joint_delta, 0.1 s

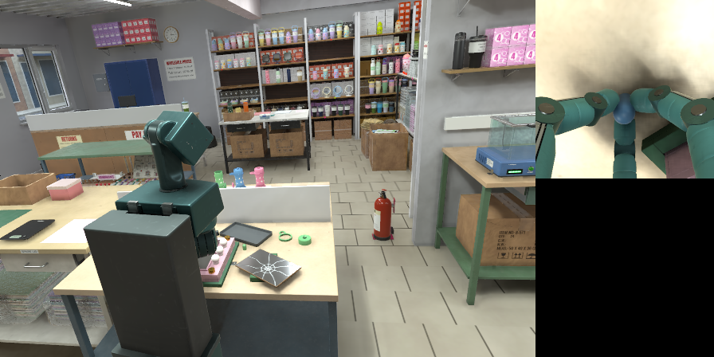R joints -39 60 38 -12 -49 -164, 629 410 19, 16 8 -98, -88 -43 -18, 12, tips 0 -14 151, 12 7 152, -13 7 151. Torso joints 587. Base. Camera -615 -476 827, 88 32 -35, 30 -95 -9

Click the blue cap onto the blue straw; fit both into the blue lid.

R500499501500500500497t500521488i473485480m526485481 T519 B500500500
